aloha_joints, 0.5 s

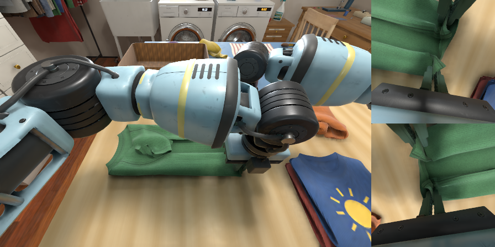R joints 130 31 -94 96 98 -91 -116, 522 -132 817, -9 -1 -100, -2 100 -1, 6. L joints 129 -8 -91 91 -92 89 -80, 408 -134 816, 10 0 -99, 1 -100 0, 8. Torso joints 275. Base. Camera 231 1 1174, 67 1 -74, 2 -100 0
[2.248, -0.148, -1.593, 1.593, -1.607, 1.555, -1.391, 0.07, 2.264, 0.535, -1.641, 1.676, 1.718, -1.582, -2.025, 0.06, 0.275, 0.000, 0.000, 0.000]

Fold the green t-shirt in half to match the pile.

[2.242, -0.144, -1.598, 1.596, -1.609, 1.552, -1.391, 0.06, 2.256, 0.528, -1.643, 1.664, 1.722, -1.581, -2.028, 0.00, 0.275, 0.000, 0.000, 0.000]
